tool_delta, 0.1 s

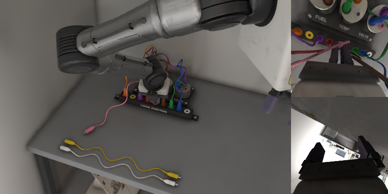R 398 844 863, -48 71 -52, 85 52 -6, 94. L 31 929 1045, 8 93 37, 98 0 -21, 11. Base. Camera 1827, 0 66 75, 100 0 0

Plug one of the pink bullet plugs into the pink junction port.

R500500500 L500500500500500500489 B500500500
